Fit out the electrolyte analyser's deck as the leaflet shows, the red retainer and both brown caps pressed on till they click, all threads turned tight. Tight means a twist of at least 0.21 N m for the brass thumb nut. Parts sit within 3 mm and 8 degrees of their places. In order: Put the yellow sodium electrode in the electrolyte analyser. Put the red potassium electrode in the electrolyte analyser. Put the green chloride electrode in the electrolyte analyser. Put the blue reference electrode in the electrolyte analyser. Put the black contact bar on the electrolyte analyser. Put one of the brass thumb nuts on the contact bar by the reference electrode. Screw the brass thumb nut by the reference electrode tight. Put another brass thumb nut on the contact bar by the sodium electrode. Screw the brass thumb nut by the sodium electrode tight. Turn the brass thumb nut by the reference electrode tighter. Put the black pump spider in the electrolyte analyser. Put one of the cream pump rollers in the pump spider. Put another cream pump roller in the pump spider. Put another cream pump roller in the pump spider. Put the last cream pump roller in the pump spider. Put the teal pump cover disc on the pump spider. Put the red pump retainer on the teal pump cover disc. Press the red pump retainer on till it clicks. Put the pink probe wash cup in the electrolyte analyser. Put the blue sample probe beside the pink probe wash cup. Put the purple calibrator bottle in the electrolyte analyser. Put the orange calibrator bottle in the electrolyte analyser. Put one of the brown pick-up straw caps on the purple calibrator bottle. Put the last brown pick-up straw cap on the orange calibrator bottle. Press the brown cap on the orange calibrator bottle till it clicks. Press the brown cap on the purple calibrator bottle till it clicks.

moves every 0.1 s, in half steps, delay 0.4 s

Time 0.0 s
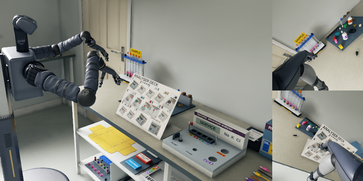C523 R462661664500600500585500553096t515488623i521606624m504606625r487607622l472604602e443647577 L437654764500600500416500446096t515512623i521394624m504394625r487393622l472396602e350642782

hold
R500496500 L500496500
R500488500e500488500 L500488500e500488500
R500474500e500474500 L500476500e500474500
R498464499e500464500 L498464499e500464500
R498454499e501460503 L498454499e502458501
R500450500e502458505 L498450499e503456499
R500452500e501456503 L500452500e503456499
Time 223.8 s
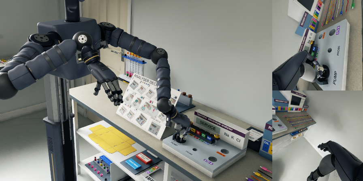C523 R478606493500600500583500444096t515488623i521606624m504606625r487607622l472604602e391592477 L568695576503595531400503502004t516467624i517443626m507455563r490457556l478458551e535605629

L500512500
L500512500
L500512500
L500510500
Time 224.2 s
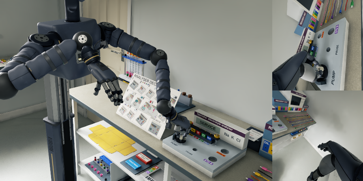C523 R478606493500600500583500444096t515488623i521606624m504606625r487607622l472604602e391592477 L567697576503595531400503502003t517467624i517443626m507455563r490457556l478458551e535606629

L500506500t500489497
L500502500
hold
hold
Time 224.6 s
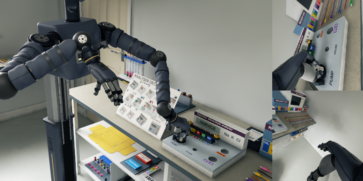C523 R478606493500600500583500444096t515488623i521606624m504606625r487607622l472604602e391592477 L567700576503595531400503502003t517467624i517442626m507455563r490457556l478458551e534608628

L500498500t501489497i501511496
Lt500495499i500505499
Lt500501500i500499500
L500496500t500502500i500498500
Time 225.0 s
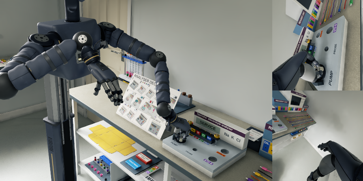C523 R478606493500600500583500444096t515488623i521606624m504606625r487607622l472604602e391592477 L567700576503595531400503502004t516467624i517443626m507455563r490457556l478458551e534609628

L500490500t500503500i500497500e504488499
L500480500t500504500i500496500e508482502
L500466502t500509500i500490500m500500502r500501502l500501501e511478505
L500456502t499511500i499486500m500502506r500502506l501502505
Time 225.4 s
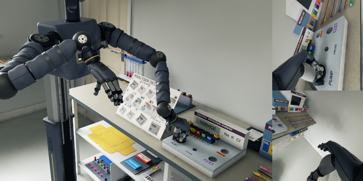C523 R478606493500600500583500444096t515488623i521606624m504606625r487607622l472604602e391592477 L567700576503595531400503502005t516468624i516442626m507455563r490457556l478458551e534609628

L500456500t499507500m500501504r500501504l500501504
L500464500m500501508r500503504l500501503
L500480500t500501500i500499499r500502504l500500502
L500494500m499500505
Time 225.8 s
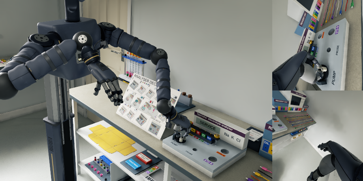C523 R478606493500600500583500444096t515488623i521606624m504606625r487607622l472604602e391592477 L567695576504595531400503502016t516475625i516434626m507455564r490457557l478459551e535605628

Ll501500502
Lm500500501r500500502
Ll500500502
Lr500499501l500500502e498518510
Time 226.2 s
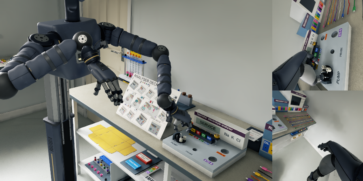C523 R478606493500600500583500444096t515488623i521606624m504606625r487607622l472604602e391592477 L567689576503595531400503502024t515481625i515426625m507456573r490461563l478460556e537601631

L498500500r500499501e493540521
Le489552528
Le485554525
Le482554522
Le479552519
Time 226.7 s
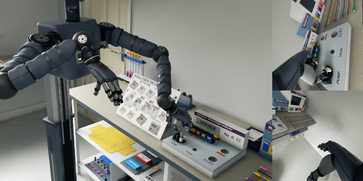C523 R478606493500600500583500444096t515488623i521606624m504606625r487607622l472604602e391592477 L567689575503595531400503502025t515481624i515426625m506456574r490460565l478460558e537602631

Le475552516
Le472552513
Le471550509
L500500500e469548507
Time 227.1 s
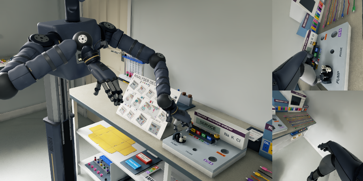C523 R478606493500600500583500444096t515488623i521606624m504606625r487607622l472604602e391592477 L567689575503595531400503502025t515481624i515426625m506456574r490460566l478460559e534613636

Le466548504
Le463548499
Le460546496
Le458544494
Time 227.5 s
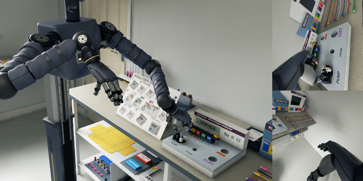C523 R478606493500600500583500444096t515488623i521606624m504606625r487607622l472604602e391592477 L567689576503595531400503502025t515481624i515426625m506456574r490460566l478460559e528624639

Le468532494
hold
hold
hold
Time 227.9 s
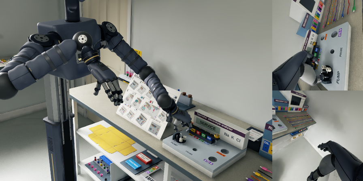C523 R478606493500600500583500444096t515488623i521606624m504606625r487607622l472604602e391592477 L567689576503595531400503502025t515481624i515426625m506456574r490460566l478460559e521634639

L506484516
L510464534498498500500
L515446553496498501500
L520434569496498501500
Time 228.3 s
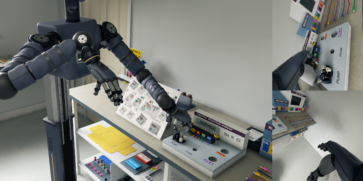C523 R478606493500600500583500444096t515488623i521606624m504606625r487607622l472604602e391592477 L567689576503595531400503502025t515481624i515426625m506456574r490460566l478460559e517638639

L524418583494496500500
L525408589492494500500
L522406592492494500500
L520406594493496502500e516458584
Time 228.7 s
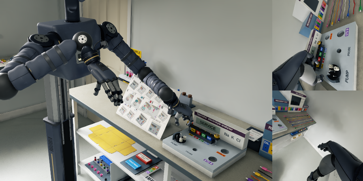C523 R478606493500600500583500444096t515488623i521606624m504606625r487607622l472604602e391592477 L570680583503596529400503501025t515481625i515426625m506456574r490460566l478460559e519637646

L520404594491494502500e514452582
L519408596492494500500
L517432605490494499500
L516464616487492501500
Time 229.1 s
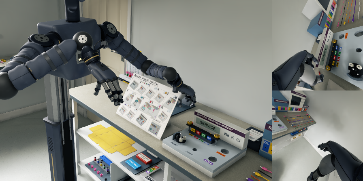C523 R478606493500600500583500444096t515488623i521606624m504606625r487607622l472604602e391592477 L575661602502597523400503497025t515481625i515426625m506456574r490460566l478460559e522632663

L514508623487490501500
L512540623488492499500
L507550609488492499500e444434607
L505544594488492499500e455418590
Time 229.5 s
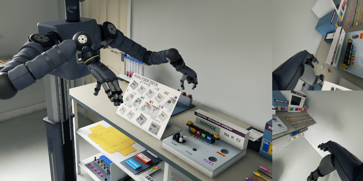C523 R478606493500600500583500444096t515488623i521606624m504606625r487607622l472604602e391592477 L579645623502599516400503493025t515481625i515426625m506456574r490460566l478460559e523623682

L503540585490494499500
L500536574492496500500e462440552
L498534565492496498500e452498533
L497536567492494498500e439546522
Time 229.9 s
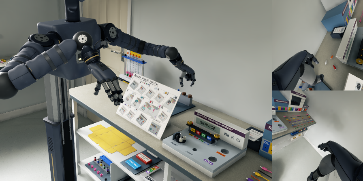C523 R478606493500600500583500444096t515488623i521606624m504606625r487607622l472604602e391592477 L581652648501600507401502486025t515481625i515426625m506456574r490460566l478460559e512612706

L497542586492492500500
L493550608490492499500
L489558623488492497500
L485560626486490497500
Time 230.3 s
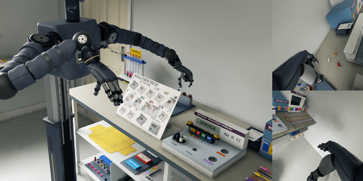C523 R478606493500600500583500444096t515488623i521606624m504606625r487607622l472604602e391592477 L581658661502600500401502484025t515481625i515426625m506456574r490460566l478460559e503601718

L481558623486490497500e429518513
L480558621488492497500
L478558618488492497500
L476558618488492497500
